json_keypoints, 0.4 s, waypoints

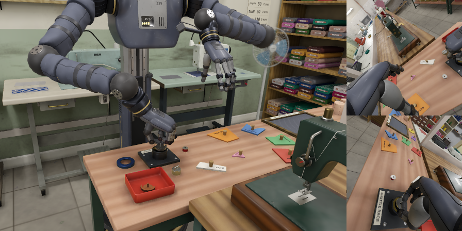R 525 -133 48, -6 2 -100, 34 94 0, 0, tips 18 38 106, 19 52 108, 7 44 68, -10 42 60, -22 41 54. L 466 76 213, 0 0 -100, -100 0 0, 96, tips 15 12 123, 21 -106 124, 4 -106 125, -13 -107 122, -28 -104 102. Camera 1187 -439 434, -83 43 -36, 44 90 4
{"right": {"points": [532.5, -135.6, 167.7, 522.0, -142.3, 48.0, 528.9, -123.5, 48.0], "thumb": [17.5, 37.5, 106.0], "index": [19.1, 52.1, 107.6], "middle": [6.7, 44.1, 67.5], "ring": [-9.9, 41.6, 59.8], "little": [-21.8, 40.6, 54.2]}, "left": {"points": [465.7, 76.3, 332.5, 407.6, 76.2, 212.5, 523.6, 76.3, 212.5], "thumb": [15.1, 12.0, 123.1], "index": [21.1, -105.7, 124.2], "middle": [4.0, -106.2, 125.3], "ring": [-12.5, -106.9, 121.6], "little": [-28.1, -104.4, 102.2]}}

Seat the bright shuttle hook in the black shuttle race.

{"right": {"points": [539.8, -137.8, 160.1, 523.3, -142.2, 40.9, 530.0, -123.4, 40.9], "thumb": [18.3, 39.5, 104.9], "index": [19.4, 50.0, 106.5], "middle": [6.7, 44.3, 67.3], "ring": [-10.0, 41.5, 59.3], "little": [-21.5, 40.6, 53.8]}, "left": {"points": [465.5, 76.3, 332.7, 407.4, 76.2, 212.8, 523.4, 76.3, 212.7]}}
